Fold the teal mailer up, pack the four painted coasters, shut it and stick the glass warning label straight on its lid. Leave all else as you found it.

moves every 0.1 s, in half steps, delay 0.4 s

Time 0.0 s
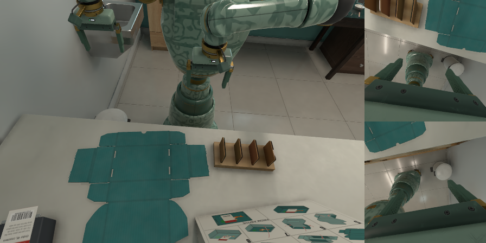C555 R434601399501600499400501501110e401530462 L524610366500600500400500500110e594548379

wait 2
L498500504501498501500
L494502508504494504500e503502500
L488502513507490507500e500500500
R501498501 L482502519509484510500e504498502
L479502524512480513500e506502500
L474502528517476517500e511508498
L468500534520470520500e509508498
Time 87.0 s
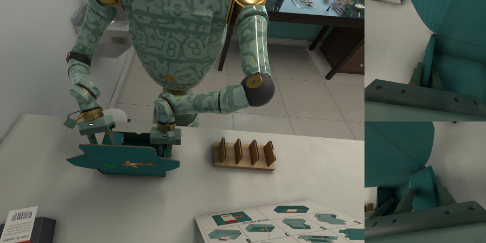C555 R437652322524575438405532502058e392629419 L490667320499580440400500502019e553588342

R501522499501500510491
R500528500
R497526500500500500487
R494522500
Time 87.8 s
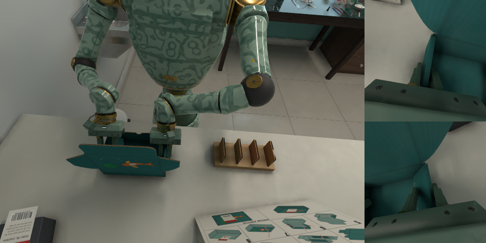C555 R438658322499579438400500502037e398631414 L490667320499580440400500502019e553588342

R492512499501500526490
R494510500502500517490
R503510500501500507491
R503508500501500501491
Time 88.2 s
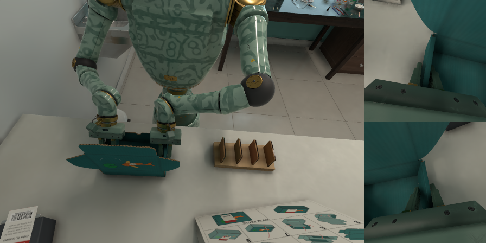C555 R436661322492578438400491502026e399631414 L490667320499580440400500502019e553588342

R503508500500500497491
R506508500501500489491
R506508500501500480492
R503508500500502479493
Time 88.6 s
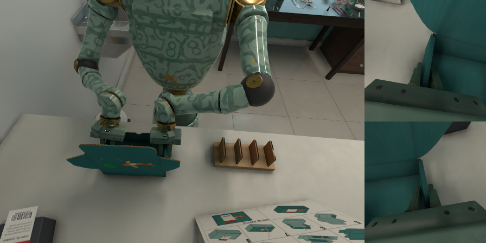C555 R434662322483577438402481503018e401632413 L490667321498580440400500502019e553588342

R503508500500502482494
R503510500501502489495
R500512500500502497495
R500516500
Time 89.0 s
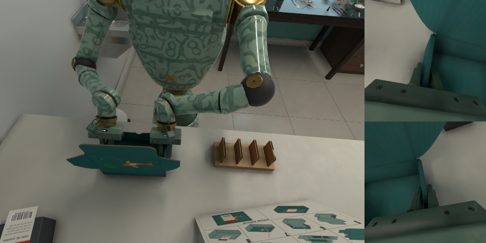C555 R435662322494578438400493501012e398631415 L490667321498580440400500503019e553588342

R500520500501500501500
R500522500
hold
hold
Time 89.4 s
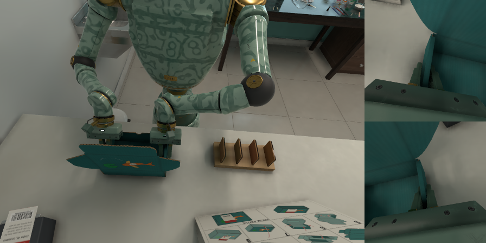C555 R435662322499578438400500502009e397631416 L490667321498580440400500502019e553588342

R500524500503500500508
R500526500
R500522497500500500508
R501518499
R501520499
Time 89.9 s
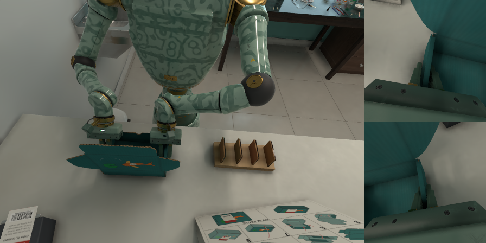C555 R435662322499578438400500502009e397631416 L490667321498580440400500502019e553588342

R500524500
R500526500
R500528497
R500528497
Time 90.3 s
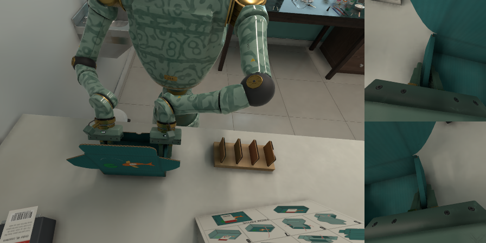C555 R435665322498579439400500503010e397632416 L490667321498580440400500502019e553588342

R500528497
hold
hold
R500518497493500501510
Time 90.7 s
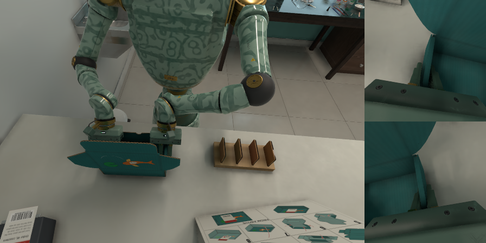C555 R435666322498580440400500503010e397631416 L490667321498580440400500502019e553588342

R500512497
R500510494
hold
R500512497494500500500
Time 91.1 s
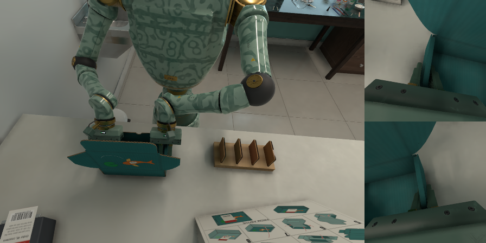C555 R435666322498581441400500502010e398631416 L490667321498580440400500502019e553588342

hold
hold
R500486497494500500506
R500454497
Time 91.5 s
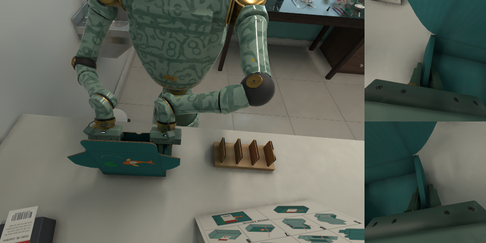C555 R435665322499580440400500502020e397632416 L490667321498580440400500502019e553588342

R498412507
R496390520e481478485 L503510497494500500507
R494394521500498500500e479474479 L503488497
R495408518501492501504 L503456500
R495424515507474505500 L504414510
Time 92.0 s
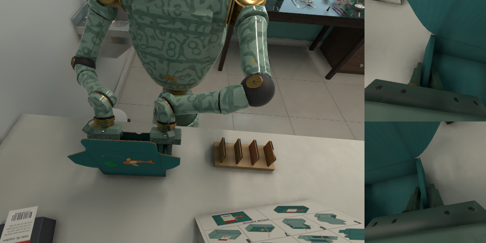C555 R435661322499579439400500502026e397631416 L490667321499580440400500502019e553588342

R492434512512458508505 L509390522e516428488
R490444509515450508500 L527392519497502500500e536422492
R488454505515448508505 L552408507500510497509e569430500
R489458502512448508500 L575432503502530496500e617450514
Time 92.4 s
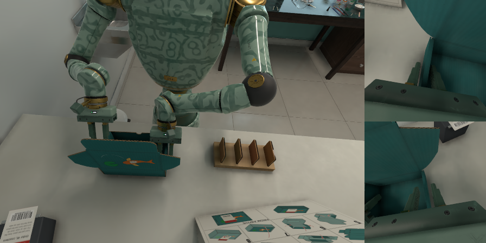C555 R434640326500579439400500500030e393627412 L491663320499580439400500502026e554586341

R490460501512448508505 L588454505505552493523
R487462498515448508500 L585470508505566493500
R485466495515450508506 L576482507505568493522
R482468489514450509500e502460460 L572490506505568493500
